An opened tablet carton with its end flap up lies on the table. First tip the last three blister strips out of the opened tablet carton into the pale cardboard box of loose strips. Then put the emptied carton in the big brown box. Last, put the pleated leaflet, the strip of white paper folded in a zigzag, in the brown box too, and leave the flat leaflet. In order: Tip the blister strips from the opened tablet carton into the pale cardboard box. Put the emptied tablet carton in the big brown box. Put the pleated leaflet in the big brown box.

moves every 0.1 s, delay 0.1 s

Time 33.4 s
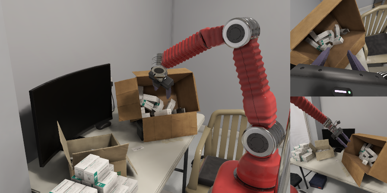C520 R524619604510573567576538447075

done
